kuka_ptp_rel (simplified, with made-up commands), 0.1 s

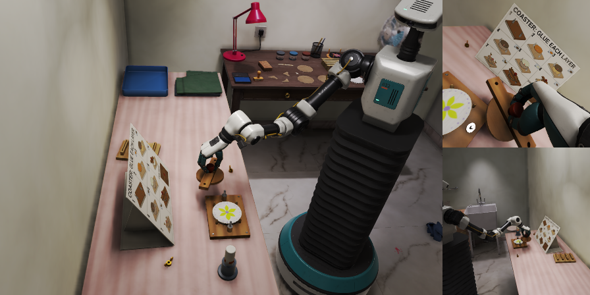R joints 40 19 69 -3 -76 30, 608 -444 144, 0 1 -100, 79 -62 -1, 16, tips 15 29 124, 24 62 125, 6 60 125, -10 42 56, -22 42 51. Torso joints 374. Base. Camera 1497 177 1079, -67 -43 -61, -59 80 8

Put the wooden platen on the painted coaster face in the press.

PTP_REL {A1 0.75, A2 -2.06, A3 -0.61, A4 -0.25, A5 0.80, A6 -2.37}
GRIP(1.6)
